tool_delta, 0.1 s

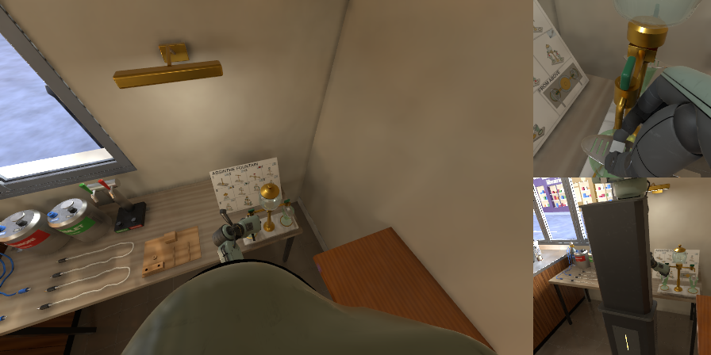R -93 873 427, -17 87 45, 96 4 29, 6, tips 19 38 149, 21 72 151, 8 54 78, -14 51 69. Base. Head -18 50. Camera 1042, 0 77 64, 100 0 0

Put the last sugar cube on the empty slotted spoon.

R500500500500500500503t500497500i499503500m500500500r500500500 B500500500 E500500
